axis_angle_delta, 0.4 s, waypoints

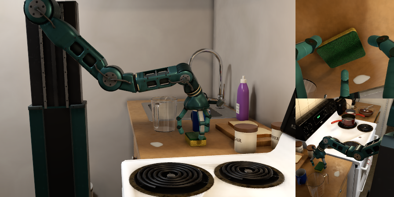R 105 558 961, 0 0 -100, 54 -84 0, 99, tips 0 -58 152, 50 29 152, -50 29 152. Camera 1298 249 1297, -98 10 -16, 10 99 -2

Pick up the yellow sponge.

position: 0.0 0.0 -2.4; rotation: 0.00 1.00 0.05 0.5; gripper: 9.9; thumb: 0.0 0.0 0.0; index: 0.1 0.0 0.0; middle: -0.1 0.0 0.0
